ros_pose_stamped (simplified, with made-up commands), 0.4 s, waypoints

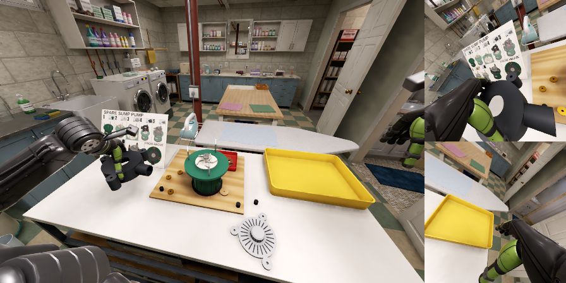R 577 -238 1209, -1 0 -100, 100 -4 -1, 96, tips 15 -12 123, 21 106 124, 4 106 125, -13 107 122, -28 104 102. L 294 518 1071, 5 2 -100, -61 -79 -5, 96, tips 16 25 117, 21 -114 119, 4 -114 121, -12 -109 120, -28 -105 102. Base. Camera 100 44 1424, 74 39 -55, 47 -88 0
right_pose: {position: {x: 0.5773, y: -0.2376, z: 1.2095}, orientation: {x: -0.720, y: -0.694, z: 0.003, w: 0.001}}
right_gripper: {position: 0.0960}
right_thumb: {thumb_x: 0.0150, thumb_y: -0.0120, thumb_z: 0.1231}
right_index: {index_x: 0.0211, index_y: 0.1056, index_z: 0.1242}
right_middle: {middle_x: 0.0040, middle_y: 0.1063, middle_z: 0.1253}
right_ring: {ring_x: -0.0125, ring_y: 0.1067, ring_z: 0.1216}
right_little: {little_x: -0.0281, little_y: 0.1044, little_z: 0.1022}
left_pose: {position: {x: 0.2939, y: 0.5178, z: 1.0710}, orientation: {x: -0.946, y: 0.324, z: -0.021, w: 0.018}}
left_gripper: {position: 0.0960}
left_thumb: {thumb_x: 0.0160, thumb_y: 0.0249, thumb_z: 0.1169}
left_index: {index_x: 0.0212, index_y: -0.1145, index_z: 0.1190}
left_middle: {middle_x: 0.0042, middle_y: -0.1140, middle_z: 0.1211}
left_ring: {ring_x: -0.0123, ring_y: -0.1094, ring_z: 0.1203}
left_little: {little_x: -0.0275, little_y: -0.1051, little_z: 0.1017}
base: {forward: 0.0000, left: 0.0000, turn_left: 0.000}

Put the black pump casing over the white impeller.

right_pose: {position: {x: 0.5775, y: -0.2379, z: 1.2091}, orientation: {x: -0.720, y: -0.694, z: 0.003, w: 0.002}}
left_pose: {position: {x: 0.3232, y: 0.4843, z: 1.1130}, orientation: {x: -0.947, y: 0.320, z: -0.022, w: 0.018}}
left_thumb: {thumb_x: 0.0132, thumb_y: -0.0272, thumb_z: 0.1249}
left_index: {index_x: 0.0195, index_y: -0.0758, index_z: 0.1254}
left_middle: {middle_x: 0.0057, middle_y: -0.0912, middle_z: 0.1233}
left_ring: {ring_x: -0.0114, ring_y: -0.0997, ring_z: 0.1227}
left_little: {little_x: -0.0279, little_y: -0.1063, little_z: 0.1005}
base: {forward: 0.0002, left: 0.0000, turn_left: 0.000}
